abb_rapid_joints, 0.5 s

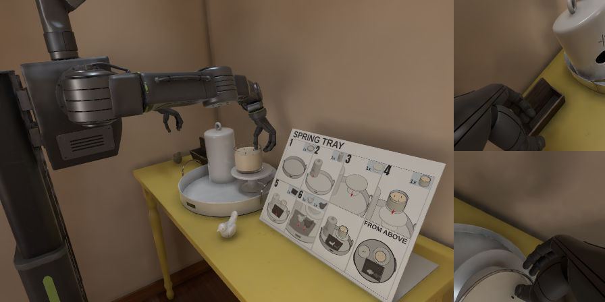R joints 86 -6 -108 40 -95 74 -112, 618 18 159, -38 6 -92, 86 -33 -38, 22, tips 12 22 104, 18 57 105, 3 56 105, -10 55 101, -23 56 92. L joints 8 103 -33 116 77 -26 22, 435 421 198, 0 0 -100, -98 17 0, 28, tips 12 -19 105, 18 -60 105, 3 -59 105, -11 -60 102, -23 -62 92. Torso joints 773. Base. Camera 9 -846 517, 45 83 -32, 86 -50 -10
T_ROB_R: MoveAbsJ [86.5,-5.5,-107.8,40.0,-94.6,73.9,-112.5], vmax, fine, tool0;
T_ROB_R: g_MoveTo 22.3;
T_ROB_R: Set_thumb [12.1,21.7,104.3];
T_ROB_R: Set_index [17.8,57.2,105.1];
T_ROB_R: Set_middle [2.6,56.0,105.2];
T_ROB_R: Set_ring [-10.3,55.0,101.4];
T_ROB_R: Set_little [-22.8,56.0,92.1];
T_ROB_L: MoveAbsJ [8.0,103.2,-33.0,115.9,77.0,-26.3,21.8], vmax, fine, tool0;
T_ROB_L: g_MoveTo 28.2;
T_ROB_L: Set_thumb [12.2,-18.6,104.6];
T_ROB_L: Set_index [17.6,-59.6,105.0];
T_ROB_L: Set_middle [3.1,-59.2,105.2];
T_ROB_L: Set_ring [-11.0,-59.6,101.7];
T_ROB_L: Set_little [-22.7,-62.0,92.2];
Set_torso [773.3];
Set_base [0.0,0.0,0.0];

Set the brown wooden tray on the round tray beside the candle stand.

T_ROB_R: MoveAbsJ [89.0,-3.6,-107.1,44.0,-94.0,75.7,-111.2], vmax, fine, tool0;
T_ROB_R: Set_thumb [12.2,20.8,104.3];
T_ROB_R: Set_index [17.7,56.7,104.6];
T_ROB_R: Set_middle [2.5,56.5,105.4];
T_ROB_R: Set_ring [-10.3,57.0,101.8];
T_ROB_R: Set_little [-22.5,58.4,92.1];
T_ROB_L: MoveAbsJ [7.3,95.8,-27.6,112.4,73.5,-33.0,22.0], vmax, fine, tool0;
T_ROB_L: g_MoveTo 28.3;
T_ROB_L: Set_thumb [12.2,-18.0,104.6];
T_ROB_L: Set_middle [3.1,-59.2,105.1];
T_ROB_L: Set_little [-22.7,-61.6,92.2];
Set_base [-0.1,-0.2,0.0];
